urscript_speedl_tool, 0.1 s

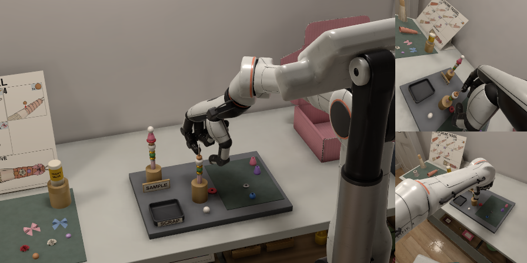R -2 889 1332, -3 100 -4, -66 1 75, 20, tips 24 38 155, 24 96 156, 9 62 105, -14 57 93, -30 56 84. Camera 1016, -1 52 85, 100 3 0

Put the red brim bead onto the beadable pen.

speedl(in_tool([-0.049, 0.003, 0.129, 0.04, -0.10, 0.25]), a=5)
rq_move(208)
set_thumb([0.000, 0.000, 0.000])
set_index([0.000, 0.000, 0.000])
set_middle([0.000, 0.000, 0.000])
set_ring([0.000, 0.000, 0.000])
set_little([0.000, 0.000, 0.000])
